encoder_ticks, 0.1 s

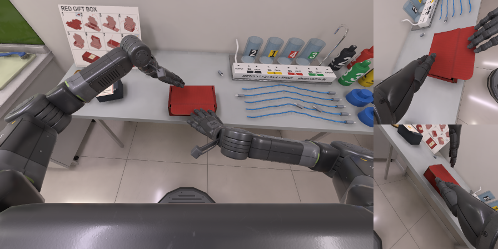R joints 41 41 -76 134 9 -78 64, 342 -64 925, 13 5 -99, 92 37 14, 27, tips 56 104 75, 26 140 101, 5 152 103, -18 144 98, -40 122 85. L joints 64 30 -63 89 65 -77 4, 512 95 980, -14 15 -98, -66 72 21, 29, tips 56 -104 75, 26 -143 97, 4 -153 102, -17 -144 97, -40 -124 85. Torso joints 379. Base. Head 0 58. Camera 61 0 1457, 53 0 -85, 0 -100 0
2512,2519,1181,3577,2153,1157,2779,27,56,104,75,26,140,101,5,152,103,-18,144,98,-40,122,85,2778,2388,1329,3056,2791,1178,2091,29,56,-104,75,26,-143,97,4,-153,102,-17,-144,97,-40,-124,85,379,0,0,2048,2048,2708

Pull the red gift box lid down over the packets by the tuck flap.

2512,2518,1182,3577,2156,1156,2779,27,56,104,75,27,143,97,4,151,105,-18,146,96,-40,122,86,2827,2256,1300,2835,2822,1169,1930,30,56,-104,74,27,-143,97,4,-152,102,-17,-144,98,-40,-125,84,379,0,0,2048,2048,2708
